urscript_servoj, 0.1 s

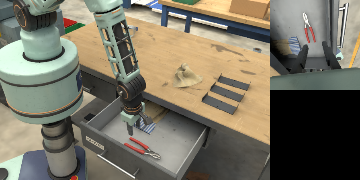R joints 55 52 8 113 4 16 -9, 367 -337 169, 9 9 -99, -70 -70 -13, 39. Torso joints 239. Camera 233 -1007 875, 15 79 -60, 98 -18 2
servoj([0.9632, 0.9040, 0.1382, 1.9802, 0.0774, 0.2742, -0.1635])
rq_move(132)
set_torso([0.239])

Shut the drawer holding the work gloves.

servoj([1.2521, 0.9445, 0.2638, 1.9359, 0.1489, 0.3675, -0.4392])
rq_move(187)
